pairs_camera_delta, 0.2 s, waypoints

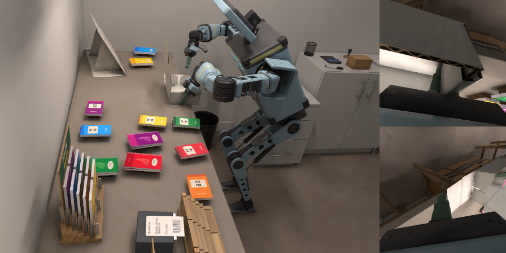R -15 -386 2170, -26 96 -9, 30 -1 -95, 0. L -46 -137 1816, -58 74 34, 20 54 -82, 10. Base. Camera 882, 10 -84 -53

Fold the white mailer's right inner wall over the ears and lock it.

R: position x=-10 y=+54 z=+1 rotation rx=+0.0 ry=+0.2 rz=-0.4 grip=+3 | L: position x=-2 y=+5 z=+3 rotation rx=-0.4 ry=-0.8 rz=+0.8 grip=-10 | base forward=+0 left=+0 turn_left=+0.0
